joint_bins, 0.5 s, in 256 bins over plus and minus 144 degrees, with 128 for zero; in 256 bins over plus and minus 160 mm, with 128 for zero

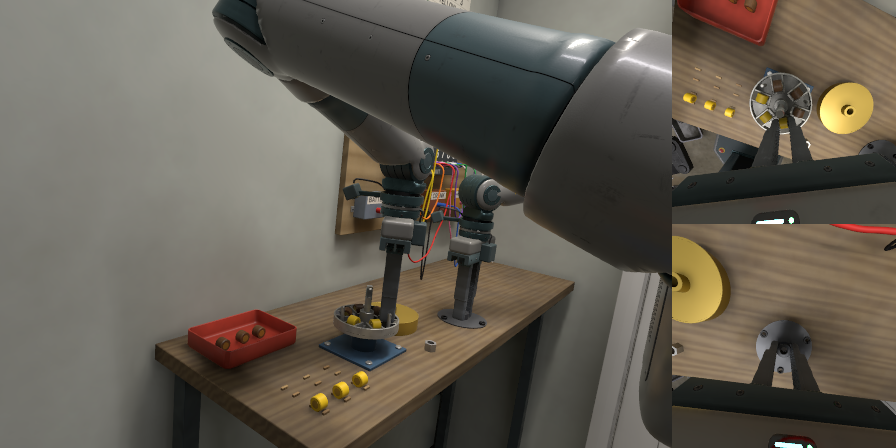R joints 100 69 -111 126 -94 78 -122, 466 -374 16, 0 0 -100, -3 -100 0, 24. L joints 111 0 -112 102 107 -65 122, 492 -100 75, 0 0 -100, 48 -88 0, 17. Torso joints 573. Base. Camera 125 545 349, 60 -78 -18, -78 -62 9

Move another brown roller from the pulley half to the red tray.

128 128 128 128 128 128 128 0 130 127 132 124 131 123 114 49 128 128 128 128
